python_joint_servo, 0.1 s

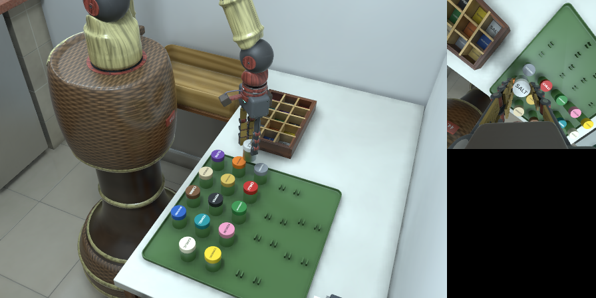R joints 11 14 39 101 -1 26 -51, 502 -93 880, 0 -1 -100, 66 -75 1, 39. Torso joints 262. Camera 763 -1010 1702, -26 70 -66, 94 35 0
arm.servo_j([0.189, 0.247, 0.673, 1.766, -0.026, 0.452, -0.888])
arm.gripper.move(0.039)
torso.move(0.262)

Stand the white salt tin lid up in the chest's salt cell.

arm.servo_j([0.080, 0.272, 0.663, 1.733, 0.000, 0.469, -0.802])
arm.gripper.move(0.036)
